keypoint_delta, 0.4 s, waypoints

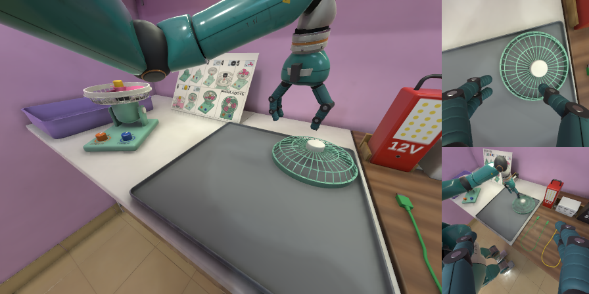R 275 -167 -85, -16 67 72, 99 11 12, 126, tips 0 -75 146, 12 74 147, -12 74 147. L 188 136 354, 16 98 13, 66 -1 -75, 77, tips 0 48 146, 12 -46 147, -12 -47 147. Base. Head 46 32. Camera 259, 0 53 85, 100 0 0

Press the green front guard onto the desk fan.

R500500500500499499500500500 L582509495467506466458504471t500500500i500499500m500500500 B500500500
